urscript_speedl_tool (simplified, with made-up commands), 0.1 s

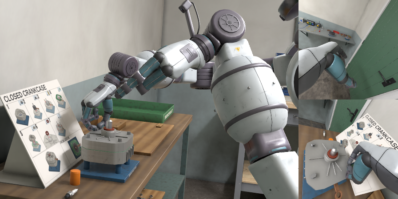R -159 399 1601, 1 100 0, -80 1 -60, 0, tips 21 44 133, 27 69 136, 9 56 79. L -34 149 997, -78 61 14, 14 -4 99, 68, tips 21 2 153, 21 -118 155, 9 -54 93. Base. Camera 1380, 1 17 99, 100 -7 0

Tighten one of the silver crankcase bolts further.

right: speedl(in_tool([0.000, 0.000, 0.000, -0.02, -0.01, 0.19]), a=5)
right: rq_move(255)
right: set_thumb([0.000, 0.000, 0.000])
right: set_index([0.000, 0.000, 0.000])
right: set_middle([0.000, 0.000, 0.000])
left: speedl(in_tool([0.000, 0.000, 0.000, 0.00, 0.00, 0.00]), a=5)
left: rq_move(110)
left: set_thumb([0.000, 0.000, 0.000])
left: set_index([0.000, 0.000, 0.000])
left: set_middle([0.000, 0.000, 0.000])
set_base([0.000, 0.000, 0.00])
